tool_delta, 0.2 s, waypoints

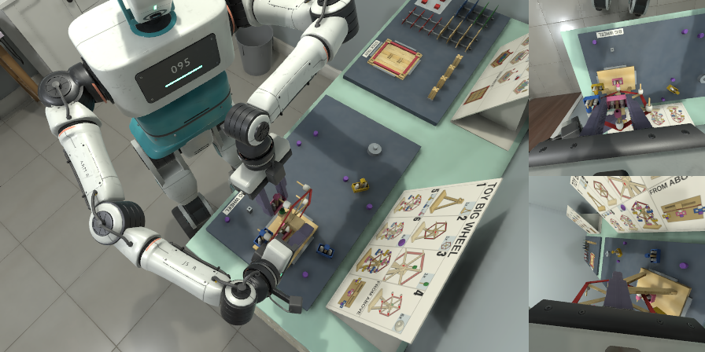R 60 786 263, 54 50 68, -31 87 -39, 0. L -12 731 314, 16 98 -13, 62 0 78, 43. Base. Camera 972, -4 89 46, 100 5 0

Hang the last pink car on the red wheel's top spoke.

R500500500 L490500502499499500490 B500500500
